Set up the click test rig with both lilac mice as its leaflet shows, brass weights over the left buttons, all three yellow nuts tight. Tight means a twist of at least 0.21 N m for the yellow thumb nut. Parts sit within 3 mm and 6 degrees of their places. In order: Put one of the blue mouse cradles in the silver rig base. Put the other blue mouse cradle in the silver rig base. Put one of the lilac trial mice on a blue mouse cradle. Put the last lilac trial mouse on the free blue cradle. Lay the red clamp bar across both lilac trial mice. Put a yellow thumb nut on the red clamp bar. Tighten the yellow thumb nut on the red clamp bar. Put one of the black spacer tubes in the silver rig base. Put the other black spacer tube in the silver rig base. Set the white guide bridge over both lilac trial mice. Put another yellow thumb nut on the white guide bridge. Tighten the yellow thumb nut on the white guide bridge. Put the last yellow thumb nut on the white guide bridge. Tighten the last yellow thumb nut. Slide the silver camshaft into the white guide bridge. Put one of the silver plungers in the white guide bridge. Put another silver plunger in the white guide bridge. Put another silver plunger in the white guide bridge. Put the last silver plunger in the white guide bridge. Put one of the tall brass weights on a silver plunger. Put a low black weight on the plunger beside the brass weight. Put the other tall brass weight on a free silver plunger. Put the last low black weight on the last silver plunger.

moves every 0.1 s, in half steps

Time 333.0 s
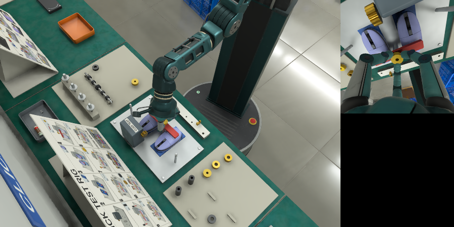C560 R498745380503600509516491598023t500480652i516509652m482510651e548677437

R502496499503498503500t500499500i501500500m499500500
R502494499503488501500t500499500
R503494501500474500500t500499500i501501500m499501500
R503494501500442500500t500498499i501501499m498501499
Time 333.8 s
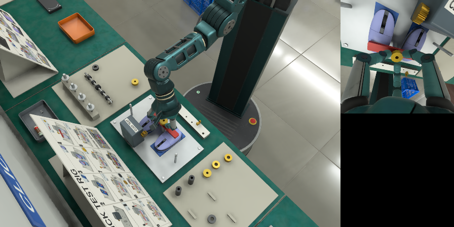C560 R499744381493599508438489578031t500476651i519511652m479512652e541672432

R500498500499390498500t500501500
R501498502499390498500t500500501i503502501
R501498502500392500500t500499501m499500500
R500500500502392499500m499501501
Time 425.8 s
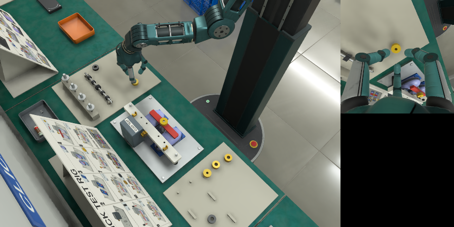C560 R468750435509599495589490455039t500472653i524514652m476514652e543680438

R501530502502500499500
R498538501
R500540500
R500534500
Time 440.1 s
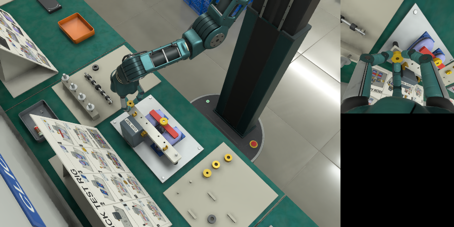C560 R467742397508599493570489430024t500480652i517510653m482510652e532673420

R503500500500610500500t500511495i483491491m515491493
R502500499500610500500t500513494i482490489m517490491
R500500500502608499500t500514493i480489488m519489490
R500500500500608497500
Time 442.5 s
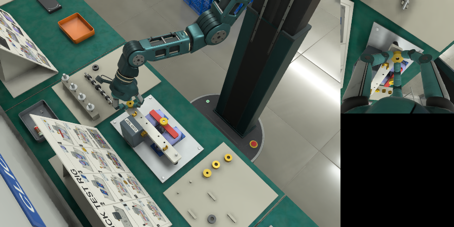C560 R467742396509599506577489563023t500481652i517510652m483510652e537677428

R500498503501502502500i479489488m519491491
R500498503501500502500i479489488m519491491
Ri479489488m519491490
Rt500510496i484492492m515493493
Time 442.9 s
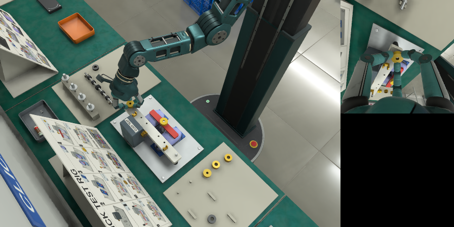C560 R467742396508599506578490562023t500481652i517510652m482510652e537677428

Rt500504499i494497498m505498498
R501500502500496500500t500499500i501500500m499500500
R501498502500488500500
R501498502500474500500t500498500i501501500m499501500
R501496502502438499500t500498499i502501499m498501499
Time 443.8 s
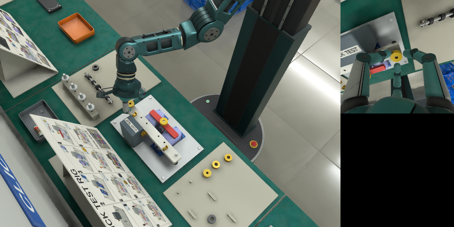C560 R468741397500599511503489599033t500475652i521512652m478513652e531674428

R499498498500386500500i501501500
R499498498500386500500
R500500500500386500500t500500501
R500500500500386497500
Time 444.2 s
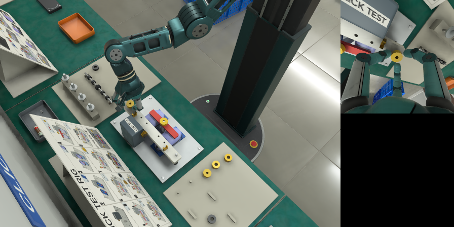C560 R467741397491599507426489567034t500475652i522513652m478513652e520667425

R501500502502388499500
R500498500500388500500t500499500
R500498500500388500500
R500498500502386499500
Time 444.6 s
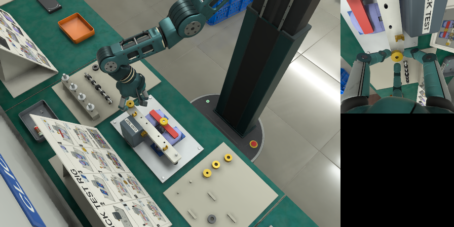C560 R467741397489599498401489488035t500474652i522513652m478513652e514660419

R500500500502388499500
R500500500500388500500
R500500500500386500500
R500500500501386502500
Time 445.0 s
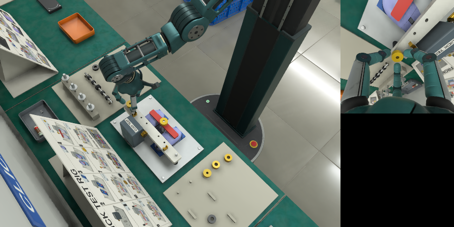C560 R467741397495599491444489418035t500474652i522513652m478513652e517661415

R499500498501386502500
R499500498501388502500
R499500498500388500500
R500500500498386501500
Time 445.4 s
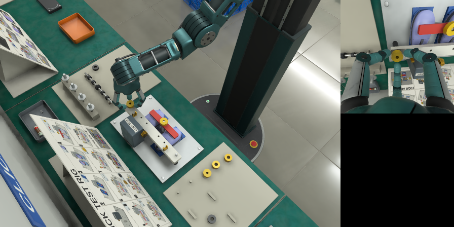C560 R467741396504599490526489404035t500474652i522513652m478513652e526668417

R500500500498386501500
R500502500501388502500
R500504500500388503500
R502504499498386501500
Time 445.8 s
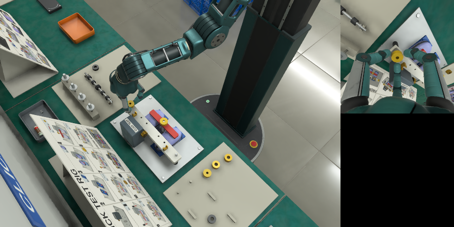C560 R467741396510599496590489457035t500474652i522513652m478513652e535675422

R500504500500394500500
R497502500498436501500
R498500501498478501500
hold
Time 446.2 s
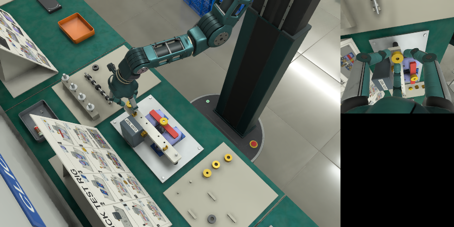C560 R467742397510599501599490506035t500474652i522513652m478513652e538677426

R502500499
hold
hold
Rt500505500i497498500m504498500
R500500500500502500500
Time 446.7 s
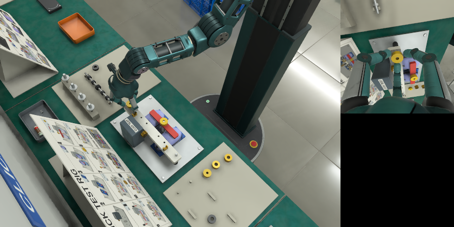C560 R467742396510599501599490505031t500476652i521512652m480512652e538677426

R500500500500506500500t500505500i497498500m504498500
R500500500500514500500t500505500i496498500m499500500
R501500502500534500500t500505500
R501500502500558500500t500501500i501500500m501499500
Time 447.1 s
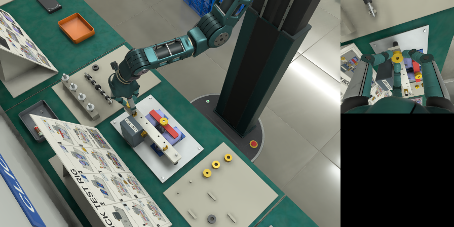C560 R467741396510600498599490486027t500480653i519511653m480512653e538676425

R501502502500582497500t500506497i493496497m509495497
R503502503500600497500t500512494i486492493m516491493
R503500503502608499500t500516492i481489490m519489490
R503500500503610500500
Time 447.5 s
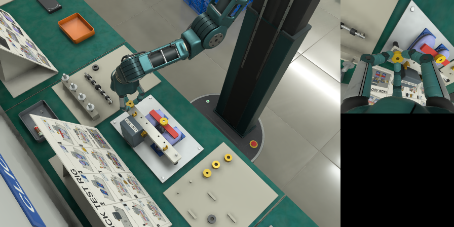C560 R467742397507599492563489423023t500481652i518510652m482510652e532673421

R503500500500610500500
R503500500500608500500
R503500500502608499500
R502500499502610499500
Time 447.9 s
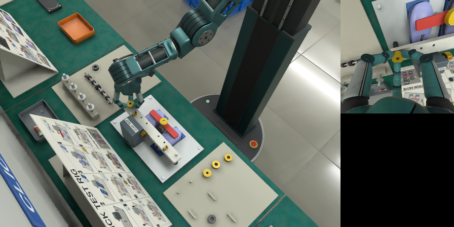C560 R467742397498599490486490402023t500481652i518510652m483510652e523666416

R502500499499608498500
R502498499499608498500
R500498497500608500500
R499500498500610500500
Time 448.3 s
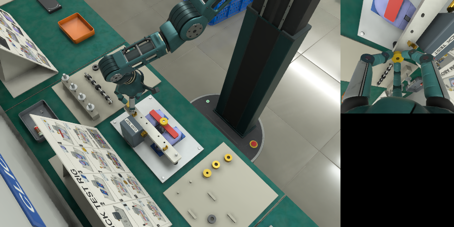C560 R468742397491599494418489444023t500481652i518510652m483510652e515659415

R499500498500610500500
R497498497500608500500
R496500498498608501500
R496500498498610501500
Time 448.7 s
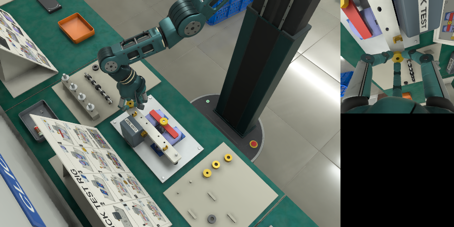C560 R468742396490599503403489522023t500481652i518510652m483510652e514660420

R497500500498610501500
R496500501498610501500i483489490
R496500501498608501500i483488490
R496500501498608501500i483488490
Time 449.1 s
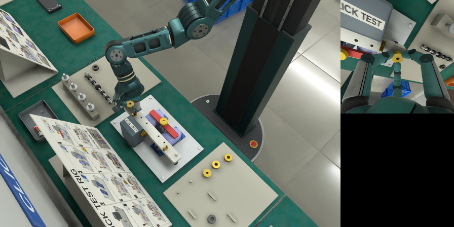C560 R468742396495599509450490586023t500481652i518510652m483510652e522668425

R496500501500610503500i483488490
R497500503500610503500i483488490
R497500503501610502500i483488490
R498500504501610502500i483488490
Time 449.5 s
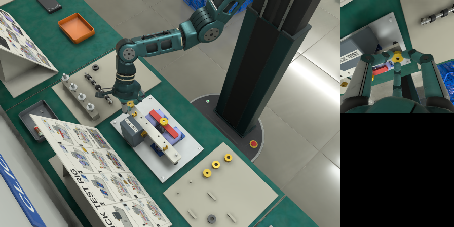C560 R467742396504599510530489595023t500481652i518510652m483510652e531674428

R498500504501608502500i483488490
R498500504501602502500i483488490
R498500504501564504500i483488490
Ri483488489
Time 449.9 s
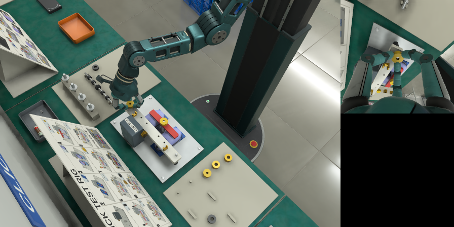C560 R467742396508600506578490562023t500481652i518510652m483510652e537677428

R500498503501502502500i483488489
Ri483488490
Rt500511495i487491493m513493493
Rt500504498i495497498m505497498
R500498503502498499500t500499500i501500500m499500500
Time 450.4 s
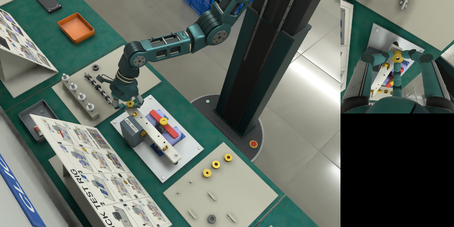C560 R467742396508600506578490562024t500481652i518510652m482510652e537677428

R500498503502488499500t500499500
R500498503500472500500t500499500i501501500m499501500
R501496502500438500500t500498500i502501500m499501500
R501496502500406500500t500497500i503502500m498501500
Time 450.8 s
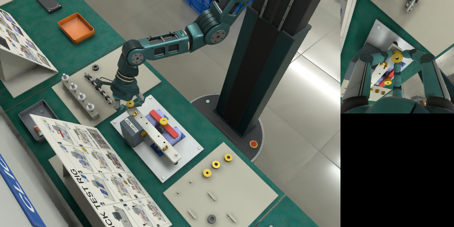C560 R467741396506599509560489579028t500478653i519511652m480511653e536676429

R503498500500390500500t500498499i501501499m498501499
R502500499500386500500
R500500500500386500500
R500498500500386500500i500500501
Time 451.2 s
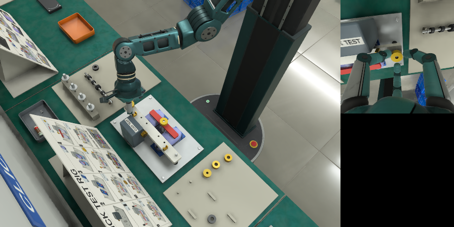C560 R468741397497599511481489598032t500476652i521512651m479512652e528672428

R500498500499388498500t500499501i501501501m500500501
R500500500499388498500
R500500500500386500500
R500500500502386499500m499500500
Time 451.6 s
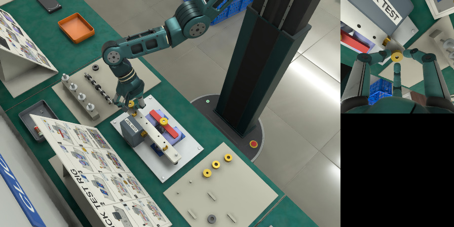C560 R468741397490599505414489549033t500475653i521512652m478513653e518665423

R500498500502388499500
R500498500500388500500
R500500500500386500500
R500498500500386500500
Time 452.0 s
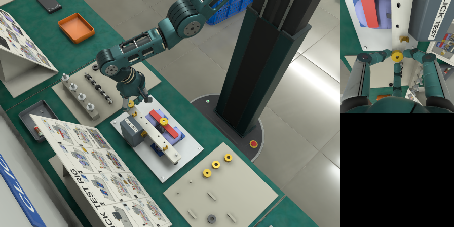C560 R467741397490599496406489467034t500475653i521512652m478513652e514659417

R500498500500388500500
R500500500501388502500
R499502498501388502500
R499500498501386502500
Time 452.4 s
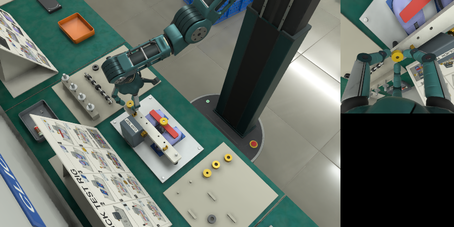C560 R467741397496599490463489408034t500475653i522512652m478513652e519662415

R499500498501386502500
R500500500501386502500
R500500500500388500500
R500502500500388500500
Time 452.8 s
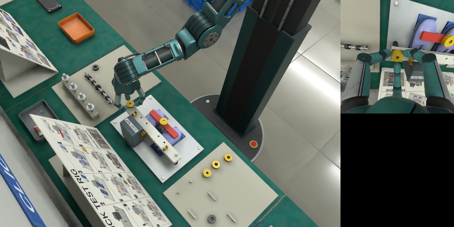C560 R467741396506599491546489412034t500475653i522512652m478513652e529670418

R500502500498386501500
R502504499498386501500
R502504499498388501500
R500502500498396501500
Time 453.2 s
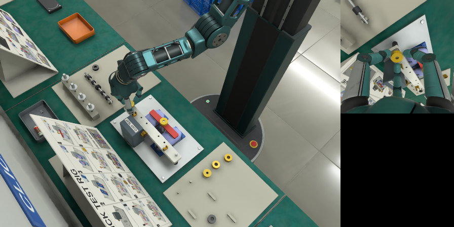C560 R467742396511599498597489477034t500475653i522512652m478513652e536676424

R498502501500434503500
R498502501
hold
hold
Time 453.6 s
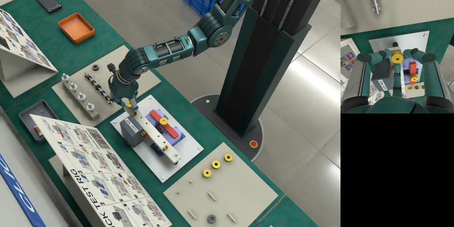C560 R467742397510599501599490506034t500475653i522512652m478513652e538677426

Rt500504500i498499500m502499500
Rt500506500i496498500m504498500
R500500500500506500500t500506500m504498500
R500500500500514500500t500506500i496498500m504497500
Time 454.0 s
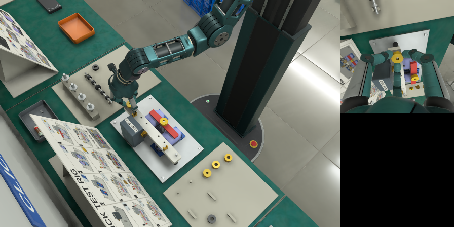C560 R467742396510600500599490502027t500480653i519511652m480512653e538677426

R501500502500534500500t500502499i499500500m501499499
R501500502499558498500t500507497i493496497m508495496
R501500502500582497500t500512494i486492493m515491492
R501500502502600499500t500516492i481489489m520489489
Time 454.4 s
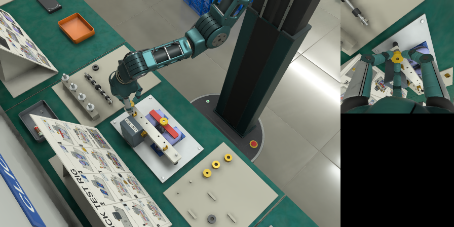C560 R467742397510599495588489455024t500481653i517510652m481511652e536675423

R503500500501608502500t500516492i482490490m519489490
R503498500500610500500
R503498500500610500500
R502498499502610499500m518490490
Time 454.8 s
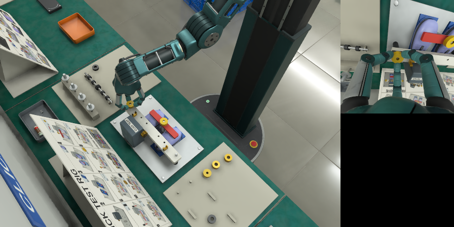C560 R467742397502599490526489404023t500481652i517510652m482510652e528670418

R502498499500608497500
R502498499499608498500
R502498499500608500500
R500498497500608500500
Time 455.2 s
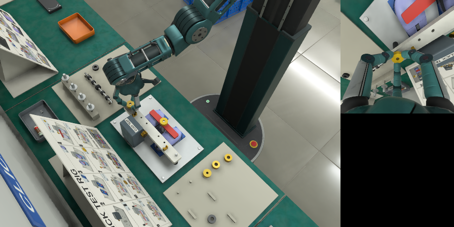C560 R468742397494599491448489416023t500481652i517510652m482510652e518662415

R499498498500610500500
R499498498499610498500
R499498498499608498500
R497498500500608500500
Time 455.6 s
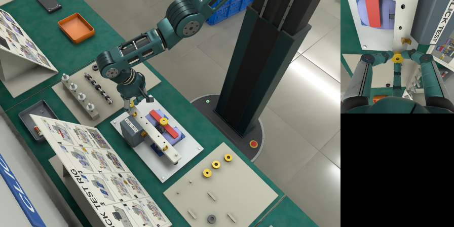C560 R468742396490600498402490481023t500481652i517510652m482510652e513658417

R497498500498610501500
R497498500498610501500
R497498500498610501500
R496500501500610503500
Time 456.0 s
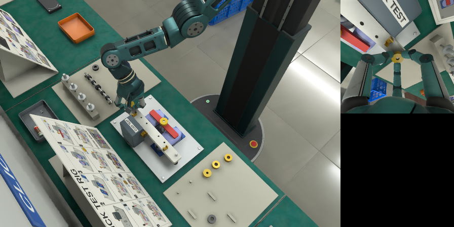C560 R468742396492599506420490559023t500481652i517510652m482510652e517664423

R496498501500610503500
R497498503498610501500
R497500503498610501500
R497500503501610502500
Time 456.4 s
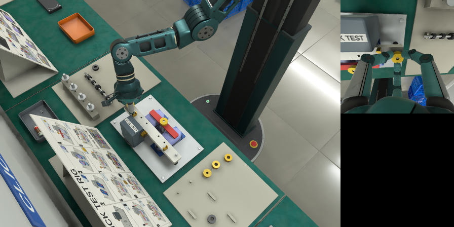C560 R468742396500599510489490599023t500481652i517510652m482510652e527671427

R498498504501608502500
R498498504501608504500
R498500504503610503500
R498498504501602502500
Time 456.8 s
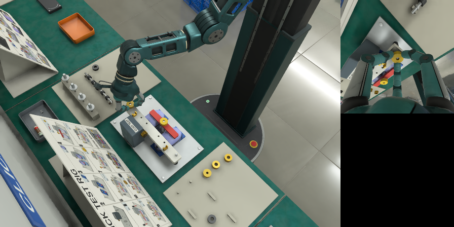C560 R467742396508599508565489576023t500481652i517510652m482510652e535676428

R500498503500564503500
R500498503501522504500
R500498503503504503500
Rt500513494i485490491m515492492
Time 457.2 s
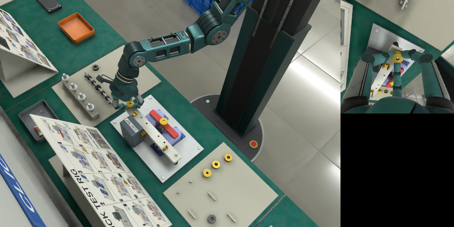C560 R467742396508599506578490562023t500481652i517510652m482510652e537677428

Ri484490491m516491492
Rt500511495i487492493m513493494
Rt500504498i495497498m504497498
R501498502500498500500t500499500i501500500m499500500
R501498502500488500500t500499500i501501500
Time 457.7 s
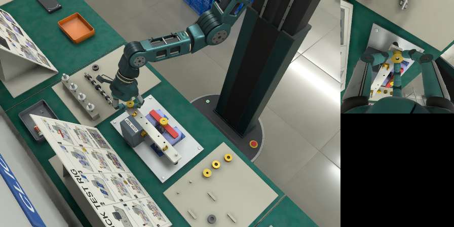C560 R467742396508599506577490563026t500479653i519511652m480511652e537677428

R501496502500474500500t500499500i502501500m499501500
R501496502502438499500t500498500i502501500m498501500
R501496502502404499500t500497500i503502500m497502500
R502498499500390500500t500498499i501501500m499501500
